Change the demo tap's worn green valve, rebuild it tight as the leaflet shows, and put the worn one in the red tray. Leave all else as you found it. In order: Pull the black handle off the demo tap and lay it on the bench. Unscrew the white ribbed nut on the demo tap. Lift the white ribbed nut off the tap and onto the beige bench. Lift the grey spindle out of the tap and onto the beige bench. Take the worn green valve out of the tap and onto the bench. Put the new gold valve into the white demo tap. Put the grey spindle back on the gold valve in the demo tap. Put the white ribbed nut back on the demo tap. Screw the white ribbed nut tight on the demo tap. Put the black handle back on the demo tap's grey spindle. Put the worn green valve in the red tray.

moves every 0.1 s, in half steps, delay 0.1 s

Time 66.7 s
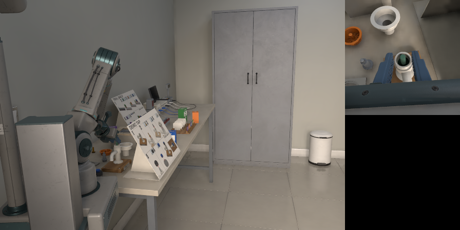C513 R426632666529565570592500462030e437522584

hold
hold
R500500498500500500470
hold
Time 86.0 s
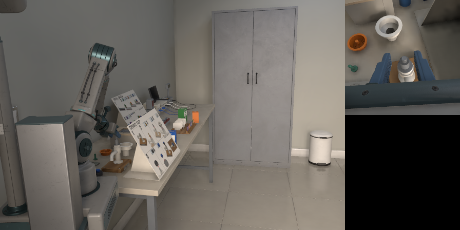C513 R425622666529563572593500462038e434517579

R437514462470500512504
R427532461465500515500
R425536458463500515500
R424538456463500515500
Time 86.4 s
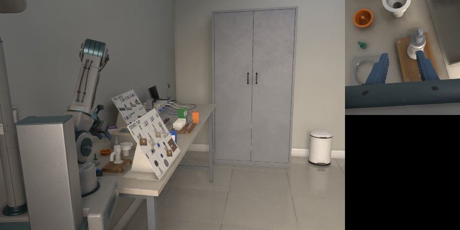C513 R412625658523579557593500462046e427512575

R422540454463500515504
R424540454463500515500
R428540457465500515504e518536541
R437546462465500515500
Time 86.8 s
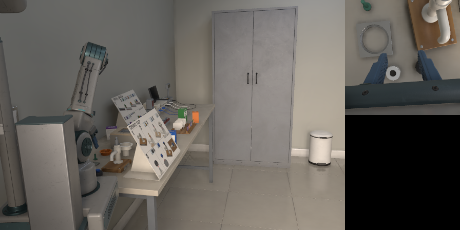C513 R395633649514593535593500462054e425515580

R450556466463500515504
R462564472464500513500
R473564478468500513500
R484556485474500510500
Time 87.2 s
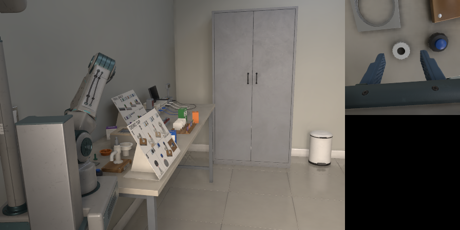C513 R385645642505599510592500462058e430527591

R493538493483500508500
R498518498
hold
hold
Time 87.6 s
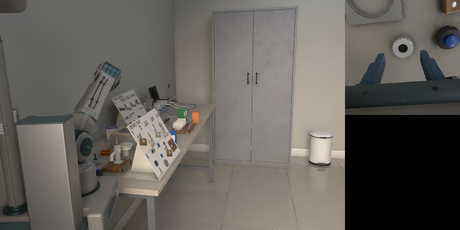C513 R384652641500600500592500462058e434537598

hold
R500518500
R500534500
R500542500
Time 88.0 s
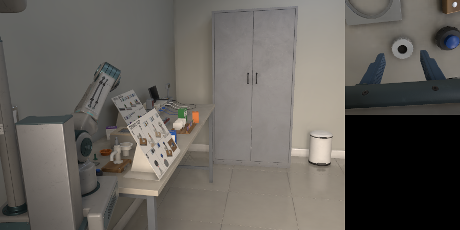C513 R384655641500600500593500462058e434537598

R500540500
R500536498
R500530500
R502518500
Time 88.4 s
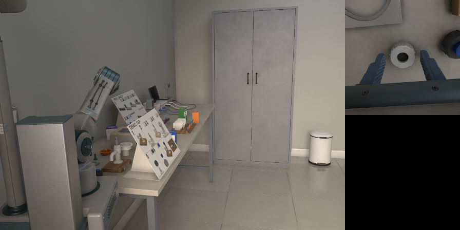C513 R384663641500600500593500462058e432542602

hold
hold
R500500500500500500472
hold
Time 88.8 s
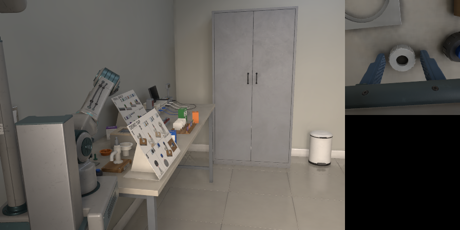C513 R384664641500600500593500462057e432543602

hold
hold
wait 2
R500484500500492500500
R500468500500482500500
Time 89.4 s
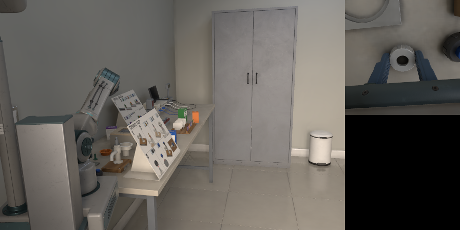C513 R384664641500600500593500463041e432544602

R500452500500460500500
R500442500500438502500
R500426500500418502500
R502416498500404500500
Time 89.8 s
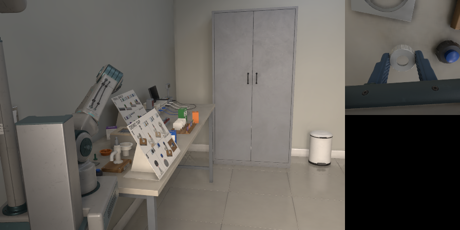C513 R384653641500600500600500496041e436540599

R504412501500394500500
R509416507498390502500e550498479
R520426513498390502500e553510484
R534436519500392502500e551514485
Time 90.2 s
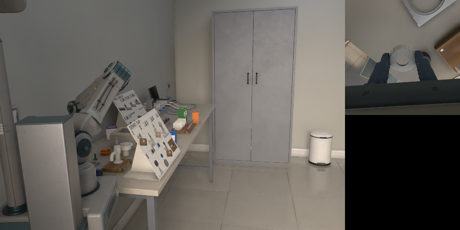C513 R385635642500600500574500567041e445537594

R544446527500392500500e550520489
R554456532500390500500
R565468540500390502500
R572476543500390502500
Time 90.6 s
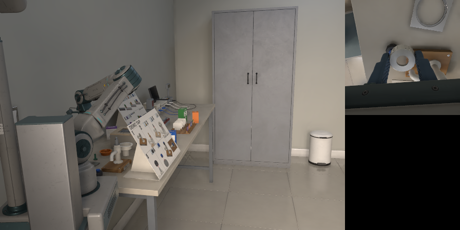C513 R396624648500600500504500600041e456540591

R576480546500390500500
R578480548500390500500
R580480548500390500500
R580482546502392502500
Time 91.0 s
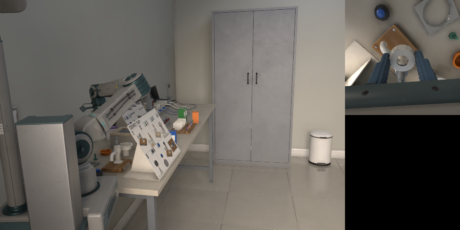C513 R412619657500600500431500573041e465549590

R570488543502396502500
R559496537502406500500
R535514523500422498500e511536506
R513530508500440498500
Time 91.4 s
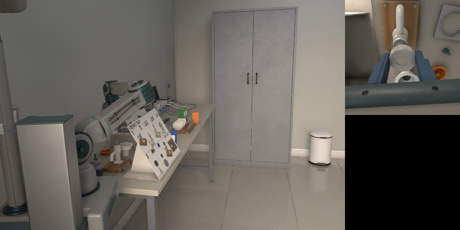C513 R426617666499600500400499510041e470556590

R502540500500464500500
R500538500500484500500
R500536500
R498532500
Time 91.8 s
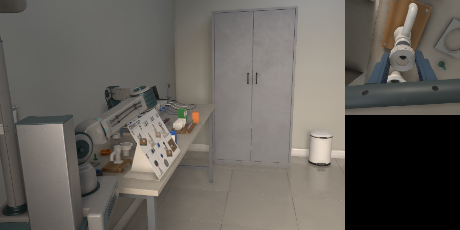C513 R427625666500600500401500487041e472562592

R498520500
hold
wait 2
R500500500
R500504500
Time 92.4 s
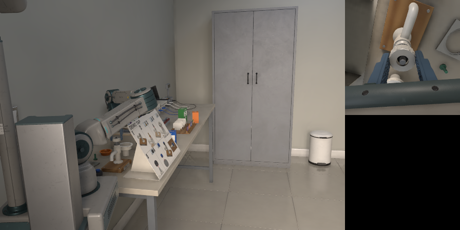C513 R427629666500600500401500487041e472564592

R500508502
R500510502
R500510500
R500512498
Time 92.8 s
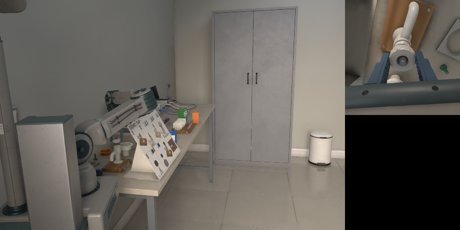C513 R427630666500600500401500487041e472565592

R500512500
R500512500
R500510500
R500510500
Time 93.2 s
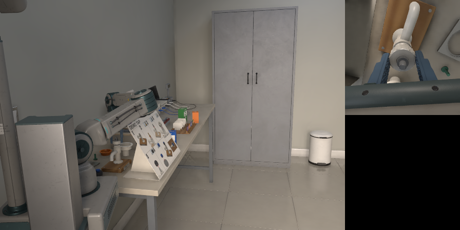C513 R427633666500600500401500487041e472566593

R500512500
R500512500
R500510500
hold
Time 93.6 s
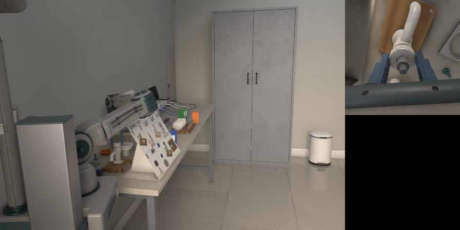C513 R427635666500600500401500487041e472567593

hold
R500506500500534500500
R500506500500568500500
R500506500500594500500e498492500
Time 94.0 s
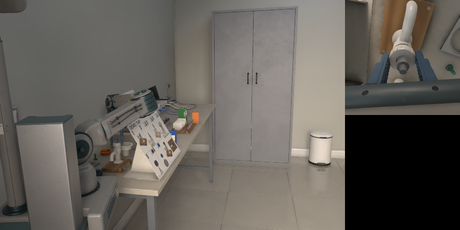C513 R427635666500600500400500503041e472567593

R500506500500608498500
R500504500498614498500
R500504500498616498500
R500504500498616498500e492484501
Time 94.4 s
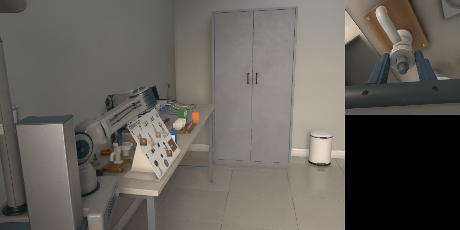C513 R427635666499600500430499571041e471563592

R502504500498616498500
R502504500498616498500
R502504500496616497500
R502504500496616499500
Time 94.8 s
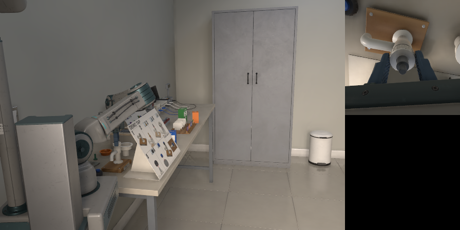C513 R427635666500600501506499600041e469559592

R500504498498616500500e486480502
R500504498498616498500
R500504498498614500500
R500504498498614500500
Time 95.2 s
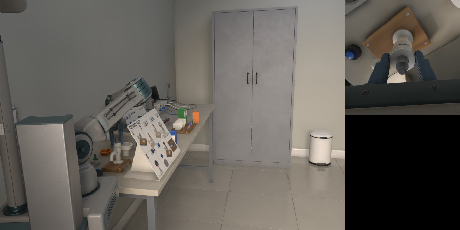C513 R427636666500600501578500563041e466554592

R500504498496616499500
R500502498496616499500e480478501
R500502498498616500500
R500502498498616500500
